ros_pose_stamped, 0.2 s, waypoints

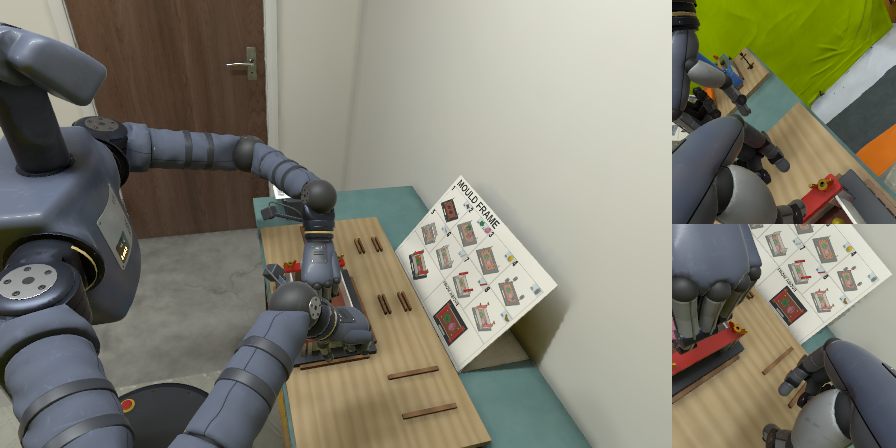R 493 -230 193, 1 0 -100, 94 35 1, 18, tips 14 24 124, 15 70 125, 6 44 74, -10 40 65, -22 39 60. L 466 -99 176, 0 -9 -100, 18 98 -9, 17, tips 15 -24 124, 15 -70 125, 7 -43 74, -10 -40 66, -21 -39 60. Base. Camera 328 -667 847, 23 75 -62, 97 -24 7
right_pose: {position: {x: 0.4927, y: -0.2301, z: 0.1927}, orientation: {x: 0.571, y: 0.821, z: 0.000, w: 0.004}}
right_gripper: {position: 0.0176}
right_thumb: {thumb_x: 0.0144, thumb_y: 0.0242, thumb_z: 0.1239}
right_index: {index_x: 0.0150, index_y: 0.0697, index_z: 0.1251}
right_middle: {middle_x: 0.0061, middle_y: 0.0439, middle_z: 0.0742}
right_ring: {ring_x: -0.0095, ring_y: 0.0397, ring_z: 0.0655}
right_little: {little_x: -0.0216, little_y: 0.0386, little_z: 0.0598}
left_pose: {position: {x: 0.4663, y: -0.0988, z: 0.1757}, orientation: {x: 0.090, y: 0.995, z: -0.046, w: 0.006}}
left_gripper: {position: 0.0173}
left_thumb: {thumb_x: 0.0149, thumb_y: -0.0242, thumb_z: 0.1240}
left_index: {index_x: 0.0151, index_y: -0.0697, index_z: 0.1254}
left_middle: {middle_x: 0.0066, middle_y: -0.0431, middle_z: 0.0741}
left_ring: {ring_x: -0.0096, ring_y: -0.0400, ring_z: 0.0658}
left_little: {little_x: -0.0212, little_y: -0.0393, little_z: 0.0596}
base: {forward: 0.0000, left: 0.0000, turn_left: 0.000}

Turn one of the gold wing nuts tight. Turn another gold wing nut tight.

right_pose: {position: {x: 0.4763, y: -0.1794, z: 0.1907}, orientation: {x: 0.524, y: 0.852, z: 0.001, w: 0.004}}
right_gripper: {position: 0.0174}
right_thumb: {thumb_x: 0.0146, thumb_y: 0.0242, thumb_z: 0.1239}
right_index: {index_x: 0.0149, index_y: 0.0699, index_z: 0.1251}
right_middle: {middle_x: 0.0060, middle_y: 0.0439, middle_z: 0.0734}
right_ring: {ring_x: -0.0095, ring_y: 0.0397, ring_z: 0.0656}
right_little: {little_x: -0.0212, little_y: 0.0389, little_z: 0.0591}
left_pose: {position: {x: 0.4637, y: -0.0571, z: 0.1867}, orientation: {x: 0.090, y: 0.995, z: -0.037, w: 0.003}}
left_gripper: {position: 0.0176}
left_thumb: {thumb_x: 0.0148, thumb_y: -0.0243, thumb_z: 0.1240}
left_index: {index_x: 0.0158, index_y: -0.0701, index_z: 0.1254}
left_middle: {middle_x: 0.0065, middle_y: -0.0433, middle_z: 0.0737}
left_ring: {ring_x: -0.0097, ring_y: -0.0400, ring_z: 0.0653}
left_little: {little_x: -0.0208, little_y: -0.0388, little_z: 0.0589}
